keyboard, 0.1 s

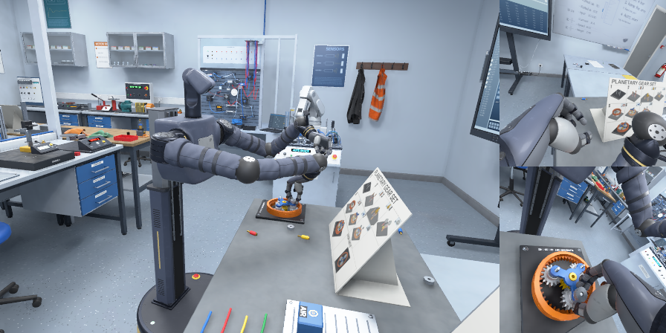R 208 497 1200, 0 100 0, -55 0 83, 23, tips 15 28 124, 24 64 126, 6 67 126, -10 40 66, -22 39 59. L 336 308 1272, -13 64 -76, -99 0 17, 4, tips 15 -33 124, 15 -61 125, 7 -44 74, -10 -41 66, -22 -39 60. Base. Camera 562, 1 28 96, 100 -3 0

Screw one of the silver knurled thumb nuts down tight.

R> e10 x4 index 0 -1 0 middle 0 -3 -1 L> x1
